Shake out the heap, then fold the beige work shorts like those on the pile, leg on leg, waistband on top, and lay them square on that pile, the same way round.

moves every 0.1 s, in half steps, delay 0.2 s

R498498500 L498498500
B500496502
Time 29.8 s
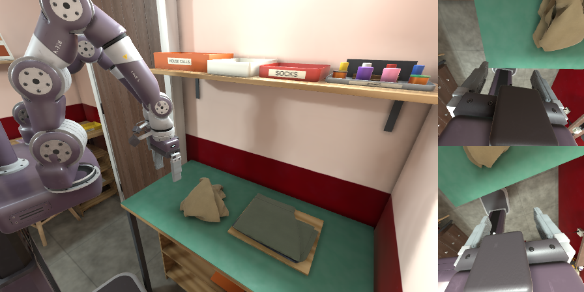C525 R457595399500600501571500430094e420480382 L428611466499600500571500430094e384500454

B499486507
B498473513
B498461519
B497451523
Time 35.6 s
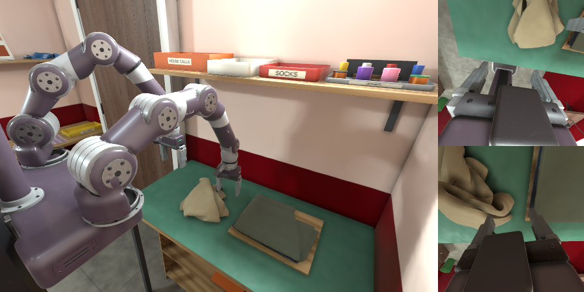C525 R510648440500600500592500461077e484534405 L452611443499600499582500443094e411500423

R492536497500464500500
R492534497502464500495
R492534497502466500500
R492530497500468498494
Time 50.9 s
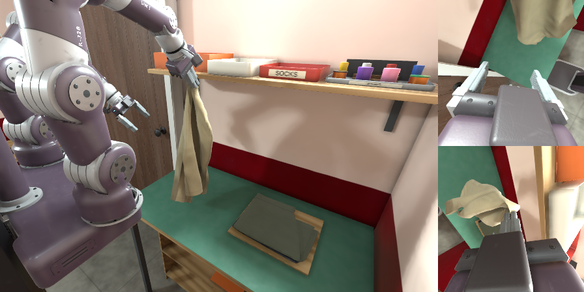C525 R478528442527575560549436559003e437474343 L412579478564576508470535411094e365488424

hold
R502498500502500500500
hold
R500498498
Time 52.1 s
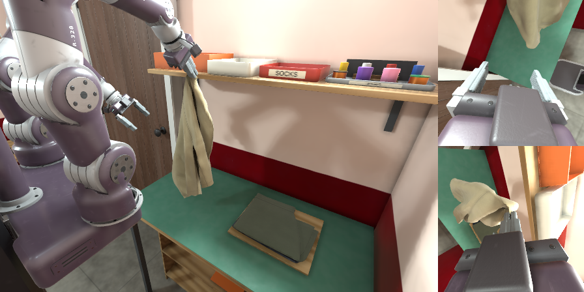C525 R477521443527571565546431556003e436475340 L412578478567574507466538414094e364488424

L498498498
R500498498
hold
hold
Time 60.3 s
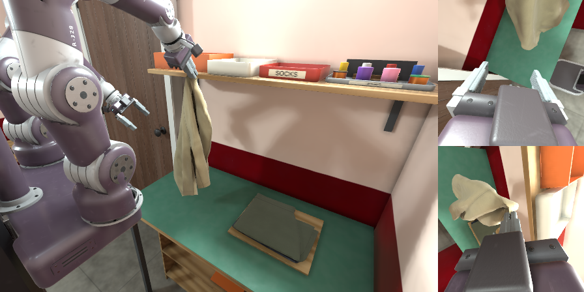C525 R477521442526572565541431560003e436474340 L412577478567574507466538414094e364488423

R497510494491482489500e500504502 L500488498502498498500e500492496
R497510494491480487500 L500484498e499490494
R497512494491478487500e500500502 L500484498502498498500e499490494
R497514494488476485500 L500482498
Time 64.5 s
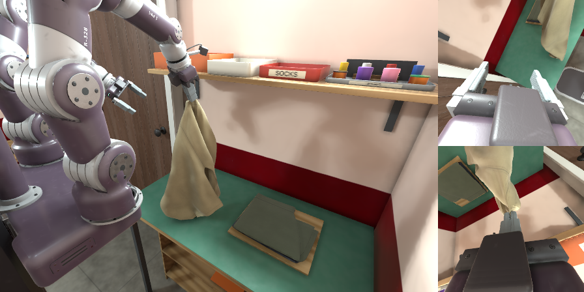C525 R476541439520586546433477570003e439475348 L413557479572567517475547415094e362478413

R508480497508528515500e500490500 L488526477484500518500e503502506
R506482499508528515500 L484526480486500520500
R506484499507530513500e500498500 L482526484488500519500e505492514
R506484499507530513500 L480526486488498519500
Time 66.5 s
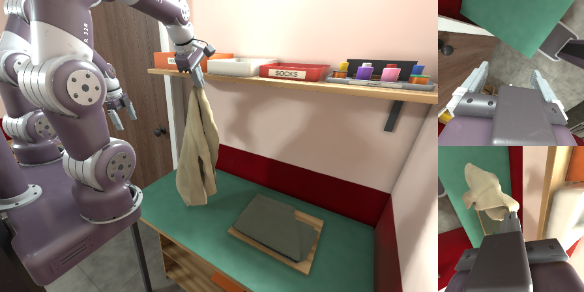C525 R483529440522585548542447574003e440473349 L395581479516598511476514404094e368479423

R502494498510528515500 L505512526512494503500
R502494498510528515500 L508512523512494501500
R502494498510528515500 L511512525512492499500
R502494498508528515500 L513512525512492495500
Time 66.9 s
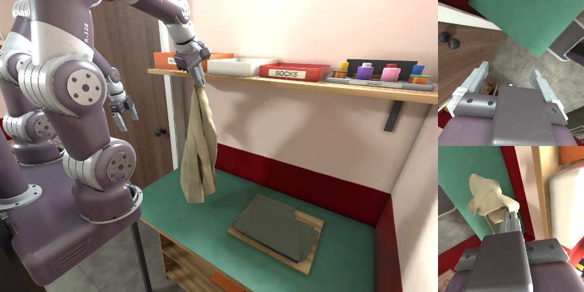C525 R484528440522585548562449560003e440473349 L395584485511597519481521404094e370481426

R502494498508528515500 L516512522511492493500
R502494500510528515500 L519514524513492493500
R502494498510528517500 L521514526515492490500
R502494498510528517500 L521512530517494488500
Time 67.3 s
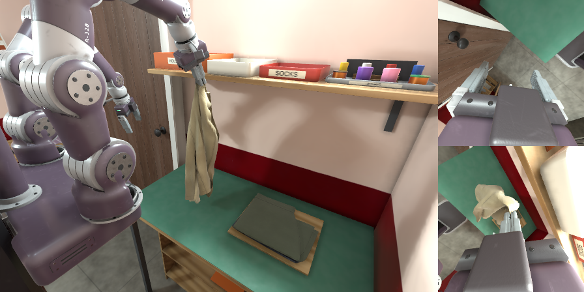C525 R484527440523584548578454543003e440473349 L398587491512595528487529405094e372483429

R502494498510528515500 L524512534521494488500
R502496498507528513500e500502498 L526510536525494485500e507528505
R502496498507526513500e500500500 L526508536527496485500e496548484
R500494498507524513500e500498500 L524502534527498485500e486566463
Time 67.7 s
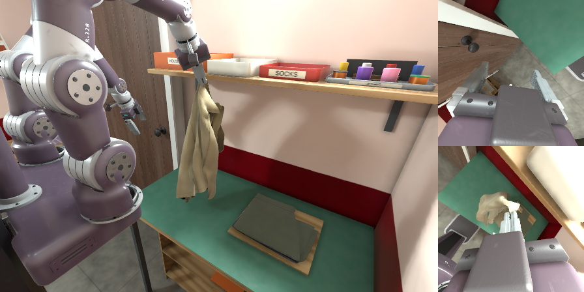C525 R485527440523584549590463522003e440473350 L403591498518590540495541409094e375486433

R500492496509524513500e500496500 L521498530526498483500e481578452
R500496496509522513500e500496500 L513496525525496485500e482570460
R500496498507520511500 L510496519519496488500
R500496500505518510500 L512496515515498488500
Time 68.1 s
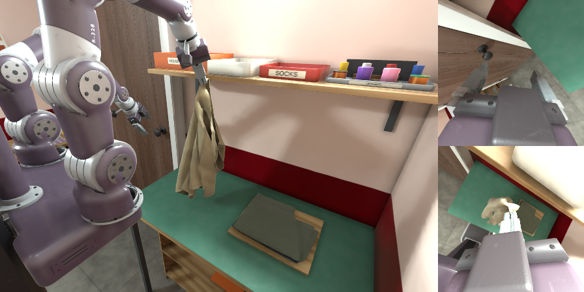C525 R486526441523584549596472503003e440473350 L408592506525579556503558418094e373499427

R502496500505516508500 L514496515515498488500
R502496498507520511500 L512492515515498486500e502510504
R500496496509526513500e500498498 L509492513514496484500e506502516
R500496496510528515500 L507492513514494484500e508500517
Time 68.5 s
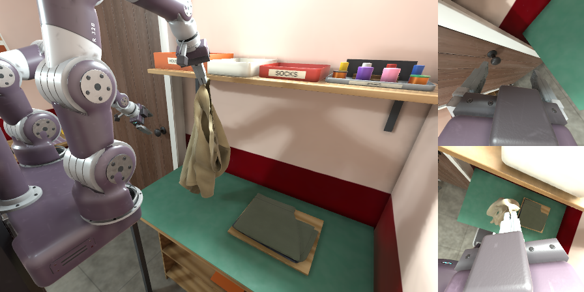C525 R486526441524584549597479489003e440473350 L411592510530569566510567426094e372506425

R500496498510528515500e500500500 L507494511514496484500e508502519
R502496498510528515500e500502500 L511494509512498483500e508500519
R500496496508528515500e500504498 L513492507510500483500e506502519
R500496496508528515500 L514490503510504483500e506504517
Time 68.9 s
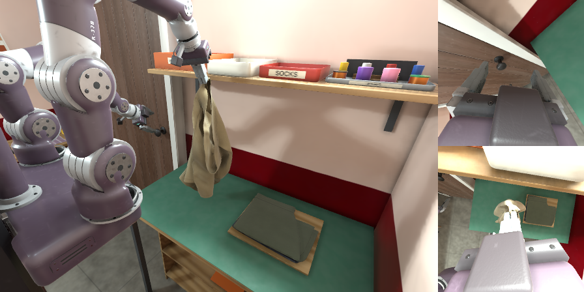C525 R486526441524584549595491469003e440472350 L413591514535558574520572434094e373506428

R500496496510528515500 L516492498510506483500e503508514
R500496496510528515500 L519492494508508481500e501510510
R500496496510528515500 L521490490506512481500e499510508
R502496496510528515500 L523490488504514481500e499510508
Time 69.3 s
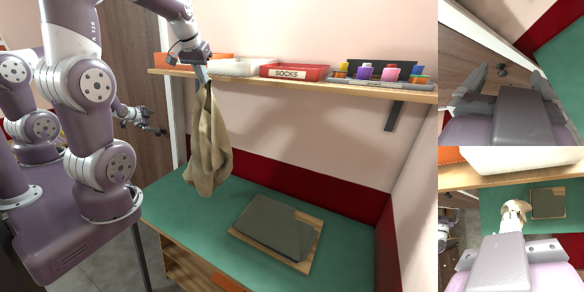C525 R487526441524584549586504450003e441472350 L416589515543547577528574439094e374507432

R502498496510528515500 L524492483502514482500e499510510
R500498496510528515500 L526492479500516480500e499510510
R500496496509526513500 L525494473498518480500e495508511
R500496496509526513500 L525496469498520480500e497508512
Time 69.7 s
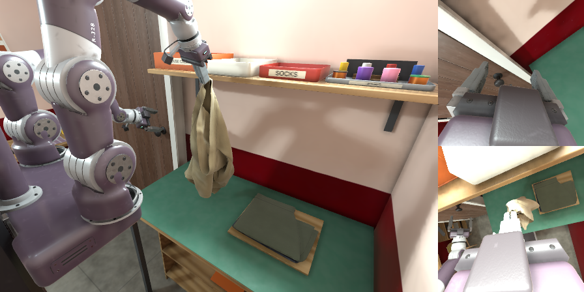C525 R487526440525584549573517434003e440473350 L421588513555538574533572439094e374509433

R499496494510528515500 L525494465496520480500
R499496494510528515500 L522494464492522481500
R502496496510528515500 L522496460490524481500
R502496496508528515500 L520496456490524481500
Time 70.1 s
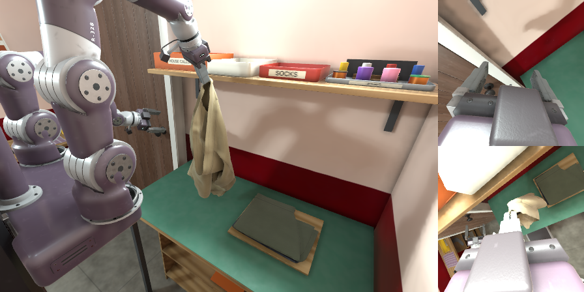C525 R487526440525583549556529422003e440473350 L427587507570530565534565433094e374510435

R500498496508528515500 L517496452488524483500
R500498496510528515500 L515494450486524483500
R500496496510528515500 L513494448484526484500
R499496494510528515500 L509496447482526486500
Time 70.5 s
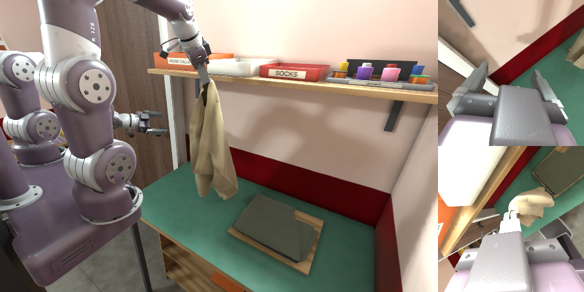C525 R488526440525584548534539414003e440473350 L432586498583525550530555422094e373511438

R500496496509528513500 L506498445483526488500
R502496496509528513500 L504498443483526488500
R500496496510526515500 L500498442481526490500
R500498496510526515500 L496498440479526492500
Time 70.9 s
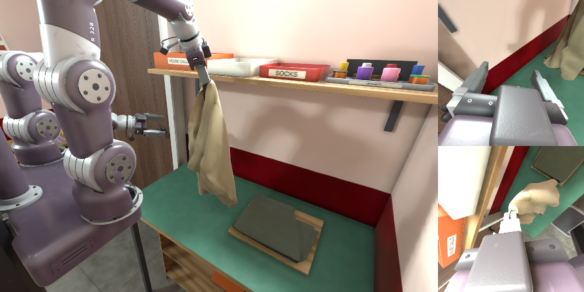C525 R488526440526584548511547413003e440473350 L434586487593520531520542411094e372512440

R499498494510528515500 L492498441479526492500
R501496494510528515500 L490498441479526494500
R502496496508528515500 L486498441479528496500
R500498496508528515500 L482498440478528498500
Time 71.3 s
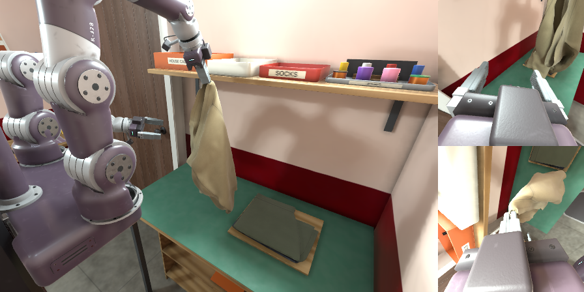C525 R488526439526583549488553416003e440473350 L434586475598517511506526404094e370513442

R500498496510528515500 L480500440478526498500
R500496496510528515500 L476500440478528500500
R500496496507526513500 L474498444480526502500
R500496496505516508500 L482498464488516501500
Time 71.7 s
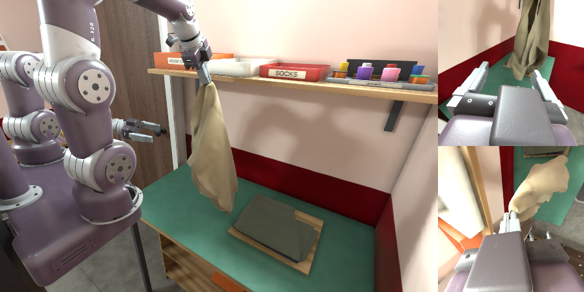C525 R489526439526584548464555424003e440473350 L431586463598515489488510401094e368513444

L494500484496506500500
hold
L500498498
hold
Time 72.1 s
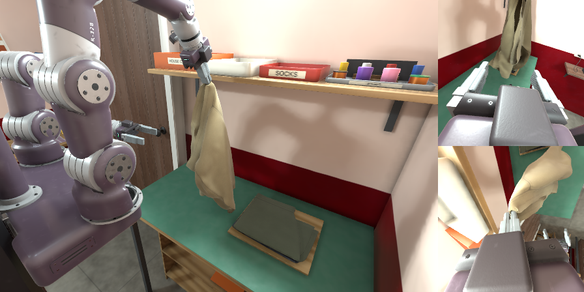C525 R489526439526584548452554431003e440473350 L427586455596514476476500403094e367513445

hold
hold
hold
hold
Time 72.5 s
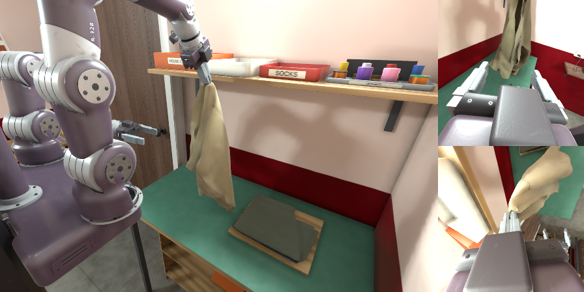C525 R489526439526584548452554431003e440473350 L427586455596514476476500403094e367513445

hold
hold
hold
hold
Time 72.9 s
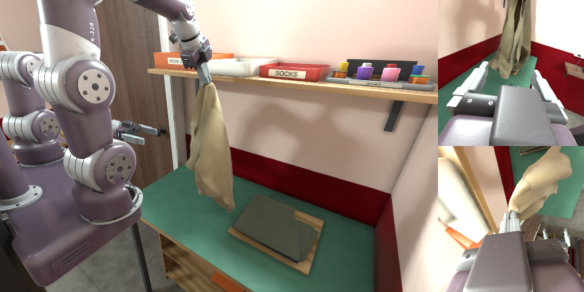C525 R489526439526584548452554431003e440473350 L427586455596514476476500403094e367513445

hold
hold
hold
hold
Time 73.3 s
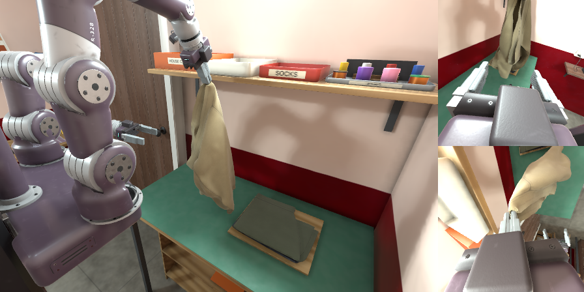C525 R489526439526584548452554431003e440473350 L427586455596514476476500403094e367513445

hold
hold
hold
hold
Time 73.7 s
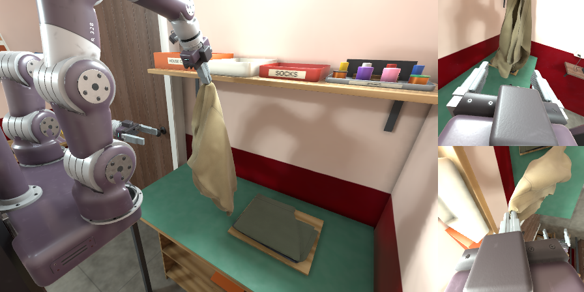C525 R489526439526584548452554431003e440473350 L427586455596514476476500403094e367513445

hold
hold
hold
hold
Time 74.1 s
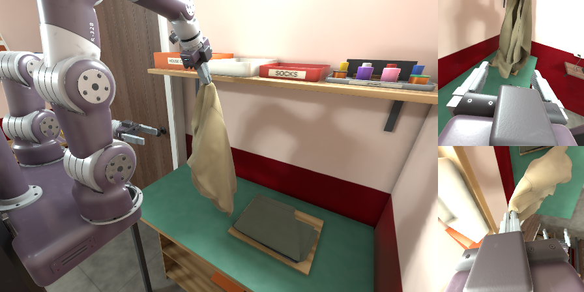C525 R489526439526584548452554431003e440473350 L427586455596514476476500403094e367513445

hold
hold
hold
hold
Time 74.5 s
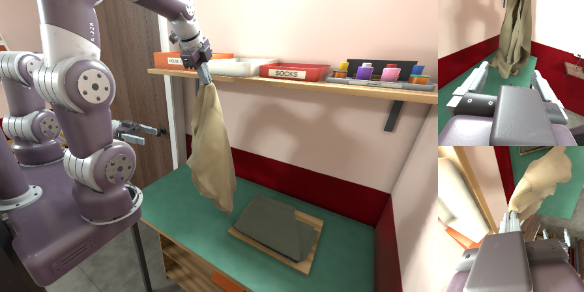C525 R489526439526584548452554431003e440473350 L427586455596514476476500403094e367513445

hold
hold
hold
hold
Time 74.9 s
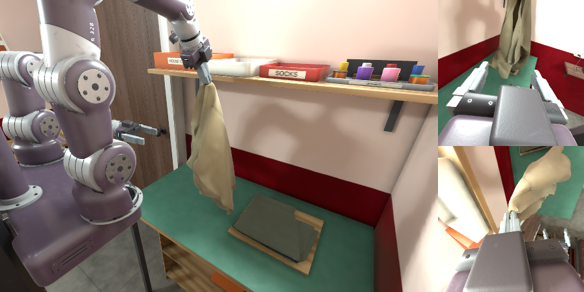C525 R489526439526584548452554431003e440473350 L427586455596514476476500403094e367513445

hold
hold
hold
hold
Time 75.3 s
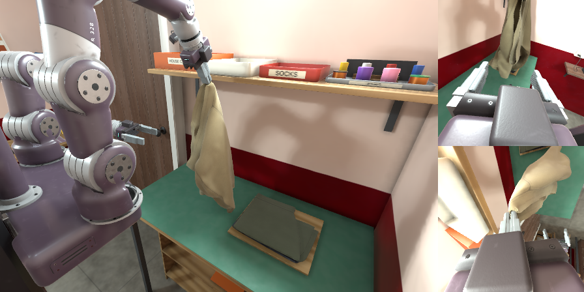C525 R489526439526584548452554431003e440473350 L427586455596514476476500403094e367513445

hold
hold
hold
hold
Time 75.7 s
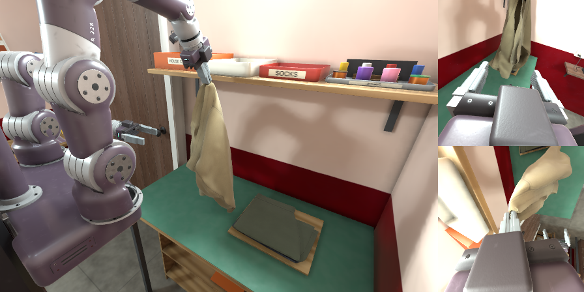C525 R489526439526584548452554431003e440473350 L427586455596514476476500403094e367513445

hold
hold
hold
hold
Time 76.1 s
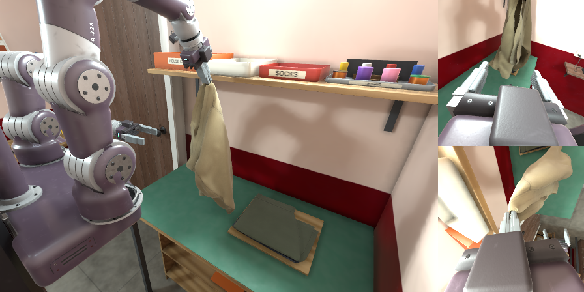C525 R489526439526584548452554431003e440473350 L427586455596514476476500403094e367513445

hold
hold
hold
hold
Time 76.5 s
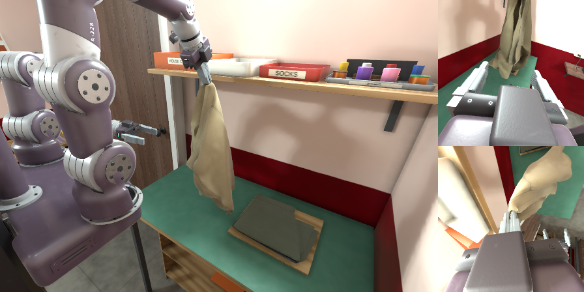C525 R489526439526584548452554431003e440473350 L427586455596514476476500403094e367513445

hold
hold
hold
hold
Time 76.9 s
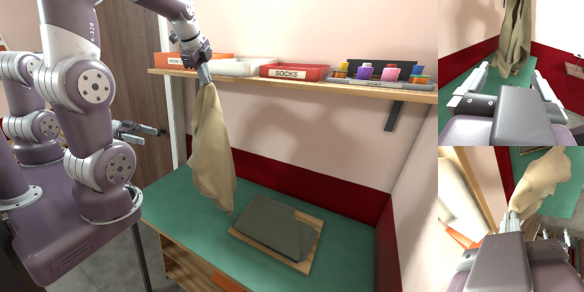C525 R489526439526584548452554431003e440473350 L427586455596514476476500403094e367513445

hold
hold
R500496496500498498500e500512500 L508504495500504498493
R500496496500494496500 L519510490500506498486
R500498498498492496500 L525512487500506498500
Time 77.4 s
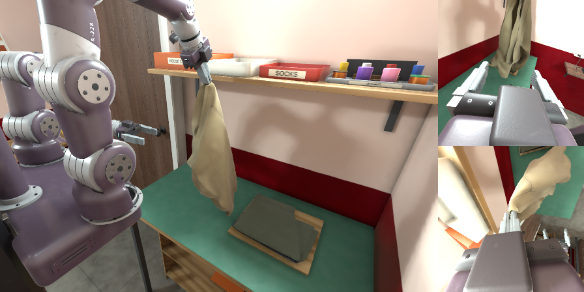C525 R489526439526584548452554431003e440473350 L427586455596514476475501403091e367513445

R500496498497490494500 L527512487500506498494
R498498496497488494500 L531516485498508496500
R498498496495486492500 L534518482498510496493
R498498496495486492500 L536520482498510496500
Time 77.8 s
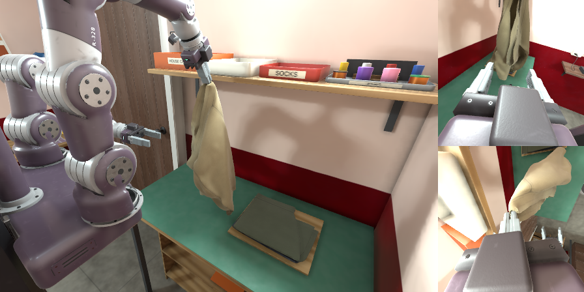C525 R489526439526584548459555427003e441474350 L433589453595512470470500405074e371517447

R498496496495486490500 L538522482500512496493
R498496496495484490500 L540522482500512496500
R500498496495484490500 L540522482498510496493
R500498496495484492500 L538520482498510496500
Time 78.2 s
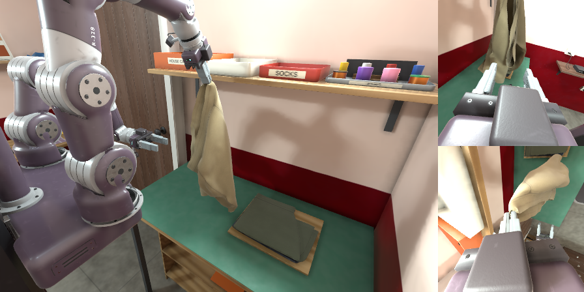C525 R489526439526584548471554421003e440474350 L442593450592508462462500408060e378523449

R498496496497486492500 L537518484500510496494
R498496498497488492500 L533518487500508498500
R498498498497488492500 L527516487500506498493
R498498496497490494500 L523512488500506498500
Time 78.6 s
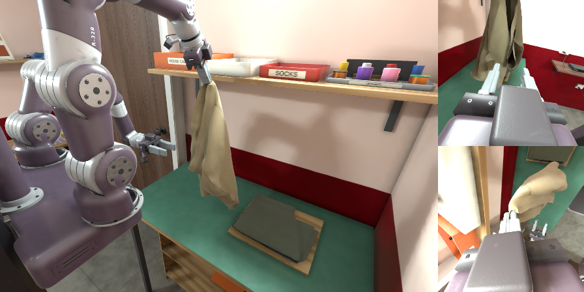C525 R489526439526584548483553417003e440474350 L450598446589505454454500411047e386530451

R498496496498492496500 L519510490500504498500
L511506493
R498496498500498498500 L504500496500500500500
L498498498
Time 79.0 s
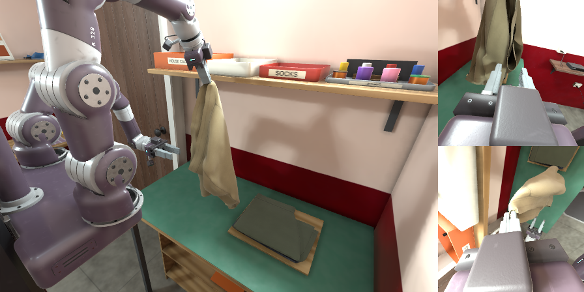C525 R489526439526584548490552415003e440474349 L455601444587504451451500413040e391535451

hold
hold
hold
L500498500
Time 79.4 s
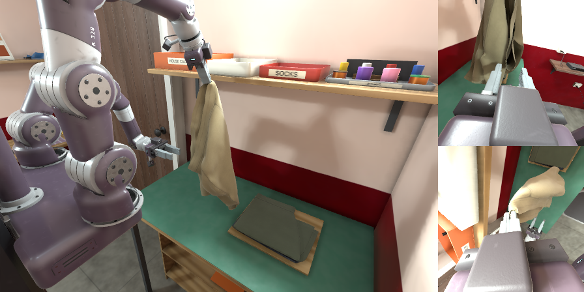C525 R489526439526584548491552415003e440474349 L455601444587504451451500413040e391535451

hold
hold
hold
hold
